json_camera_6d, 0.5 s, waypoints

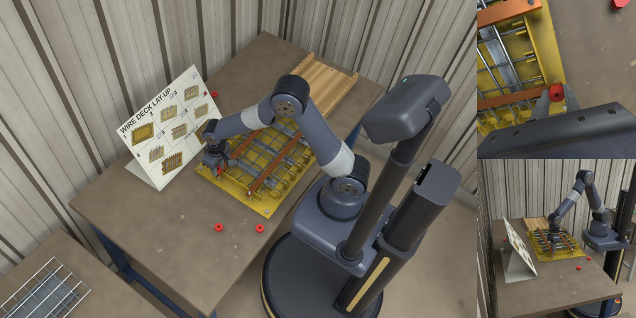R -79 39 1566, 0 58 82, -57 67 -47, 29. Base. Camera 2220, 0 -58 -81
{"arm": {"position": [-0.079, 0.039, 1.566], "rotation": [0.821, 0.464, -0.332, -0.571, 0.670, -0.474], "gripper": 0.029}, "base": [0.000, 0.000, 0.000]}

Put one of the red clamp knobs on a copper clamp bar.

{"arm": {"position": [-0.079, 0.043, 1.572], "rotation": [0.774, 0.518, -0.365, -0.633, 0.630, -0.450], "gripper": 0.000}, "base": [0.000, 0.000, 0.000]}
